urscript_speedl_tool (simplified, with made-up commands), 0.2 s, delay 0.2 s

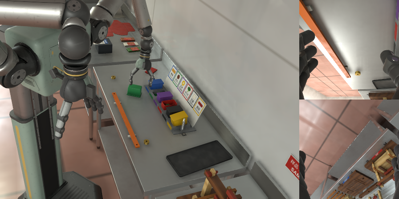R -142 552 647, 0 100 0, 50 0 87, 126, tips 0 -75 145, 23 74 147, 0 74 147, -23 74 147. L 52 943 1478, -5 95 -31, 100 5 -3, 94, tips 0 56 145, 23 -56 147, 0 -55 147, -23 -56 147. Base. Camera 1101, 6 58 81, 99 -11 0

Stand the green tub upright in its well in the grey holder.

right: speedl(in_tool([0.000, 0.002, 0.000, 0.00, 0.00, 0.00]), a=5)
right: rq_move(0)
right: set_thumb([0.000, 0.000, 0.000])
right: set_index([0.000, 0.000, 0.000])
right: set_middle([0.000, 0.000, 0.000])
right: set_ring([0.000, 0.000, 0.000])
left: speedl(in_tool([0.170, -0.061, -0.031, -0.17, 0.48, -0.54]), a=5)
left: rq_move(55)
left: set_thumb([0.000, 0.000, 0.000])
left: set_index([0.000, 0.000, 0.000])
left: set_middle([0.000, 0.000, 0.000])
left: set_ring([0.000, 0.000, 0.000])
set_base([0.000, 0.000, 0.00])
